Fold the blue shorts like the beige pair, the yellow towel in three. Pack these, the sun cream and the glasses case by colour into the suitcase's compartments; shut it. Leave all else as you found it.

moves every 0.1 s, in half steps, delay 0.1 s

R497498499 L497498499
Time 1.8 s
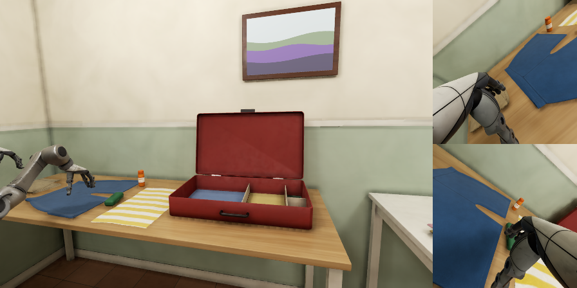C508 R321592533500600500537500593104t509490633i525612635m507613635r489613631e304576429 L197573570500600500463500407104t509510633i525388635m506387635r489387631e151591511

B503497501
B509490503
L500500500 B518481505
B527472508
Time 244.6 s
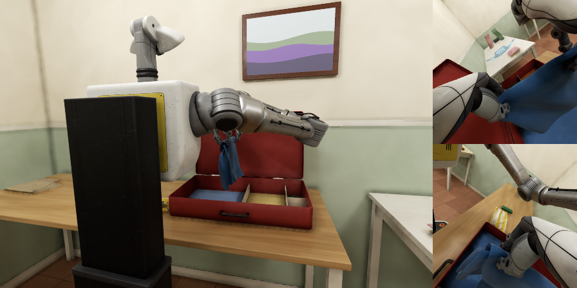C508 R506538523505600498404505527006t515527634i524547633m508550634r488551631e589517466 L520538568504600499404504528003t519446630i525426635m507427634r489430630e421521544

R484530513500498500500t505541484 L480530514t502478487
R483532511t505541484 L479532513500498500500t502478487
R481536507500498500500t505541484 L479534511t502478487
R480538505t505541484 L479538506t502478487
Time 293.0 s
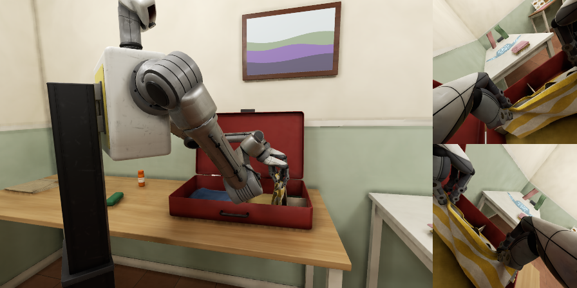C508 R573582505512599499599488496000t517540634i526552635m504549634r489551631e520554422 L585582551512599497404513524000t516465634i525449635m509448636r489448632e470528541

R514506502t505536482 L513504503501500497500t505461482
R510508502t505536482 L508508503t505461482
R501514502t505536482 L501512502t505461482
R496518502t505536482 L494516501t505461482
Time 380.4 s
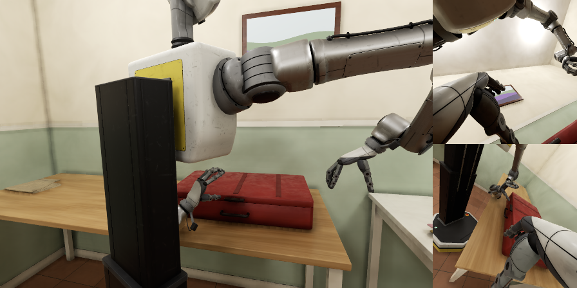C508 R615564440500600500413500550104t509490633i525607636m506613636r488613631e621465364 L502574483583497556493598516104t509510633i524388635m507387636r488387631e400558506

R498494492500504500500 L476476505504508498500
R496494493500504500500 L476476505502508499500
R496494493500504500500 L474478506501506502500
R498494492500506500500 L472478507499506503500
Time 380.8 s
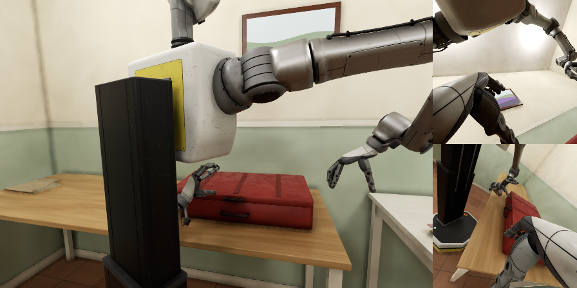C508 R615563438500600500415500552104t509490633i525607636m506613636r488613631e620464361 L497569484586496551494598518104t509510633i524388635m507387636r488387631e396552511

R496492488500506500500 L474478506497506504500
R496492487502506499500 L475478508496504504500
R496492487502506499500 L475478508496504504500
R497490486500506500500 L475478508494504505500
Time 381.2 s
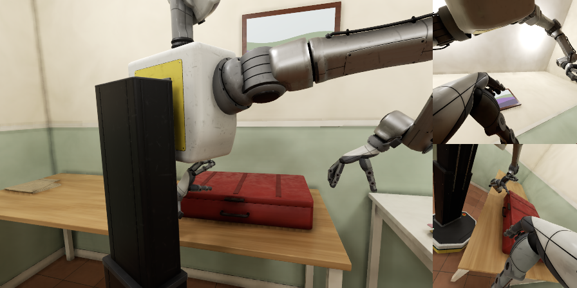C508 R615562437500600500417500555104t509490633i525607636m506613636r488613631e619463358 L493566485588499548492598517104t509510633i524388635m507387636r488387631e391546515

R498490487500506500500 L478480509494504505500
R496492488500506500500 L479482508492502506500
R496492488500506500500 L479484508494502505500
R496492488500506500500 L481484507494502505500
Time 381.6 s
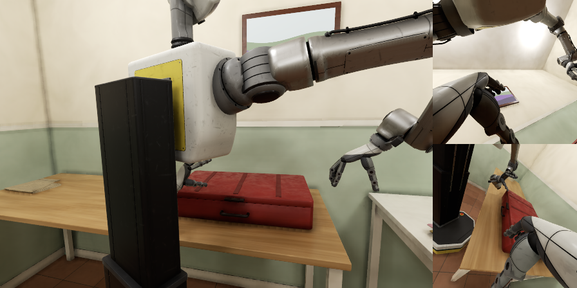C508 R615561434500600500420500559104t509490633i525607636m506613636r488613631e618462355 L488562487589506545487598512104t509510633i524388635m507387636r488387631e386539518

R497492490500506500500 L483486506496502504500
R496494493 L487490504496500504500
R498496496500502500500 L491494504
L496496502498500501500
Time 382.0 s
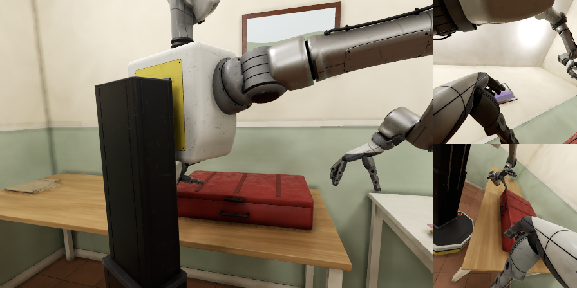C508 R614560432500600500422500562104t509490633i525607636m506613636r488613631e617461352 L485559488589511544483598509104t509510633i524388635m507387636r488387631e382534520

hold
hold
hold
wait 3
L499500498
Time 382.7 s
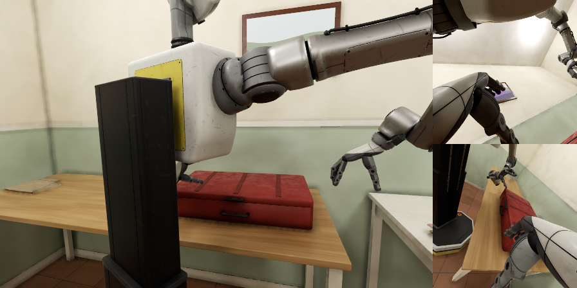C508 R614559432500600500422500563104t509490633i525607636m506613636r488613631e616461352 L485559489589513544482598508104t509510633i524388635m507387636r488387631e382534520

hold
hold
hold
hold
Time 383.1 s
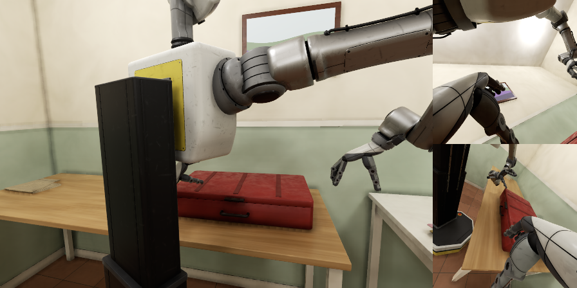C508 R614559432500600500422500563104t509490633i525607636m506613636r488613631e616461352 L485559489589513544482598508104t509510633i524388635m507387636r488387631e382534520

hold
hold
hold
hold
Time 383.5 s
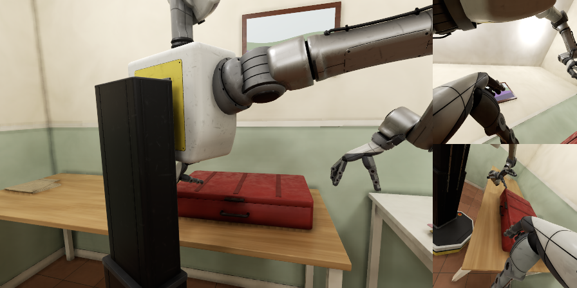C508 R614559432500600500422500563104t509490633i525607636m506613636r488613631e616461352 L485559489589513544482598508104t509510633i524388635m507387636r488387631e382534520

done
